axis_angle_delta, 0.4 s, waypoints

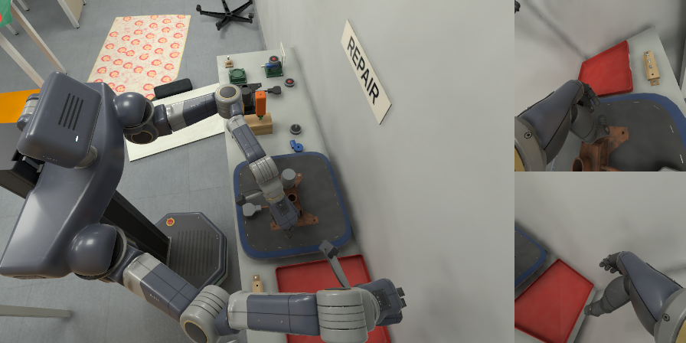R 682 -325 375, 0 0 -100, 98 21 0, 88, tips 15 -4 124, 21 99 126, 4 99 125, -12 99 122, -28 99 105. L 530 -90 145, 3 -3 -100, -53 84 -4, 11, tips 17 -29 107, 18 -65 108, 6 -43 74, -10 -41 66, -21 -39 60. Base. Camera 460 -374 1039, 0 49 -87, 100 -3 -2

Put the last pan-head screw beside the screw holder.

right position: 0.0 0.0 0.0; rotation: -1.00 -0.08 -0.05 0.1; gripper: 8.8; thumb: 0.0 0.0 0.0; middle: 0.0 0.0 0.0; ring: 0.0 0.0 0.0; little: 0.0 0.0 0.0
left position: 5.4 12.7 4.2; rotation: 0.03 0.02 -1.00 7.6; gripper: 1.1; thumb: 0.0 0.0 0.0; index: 0.0 0.0 0.0; middle: 0.0 0.0 0.0; little: 0.0 0.0 0.0
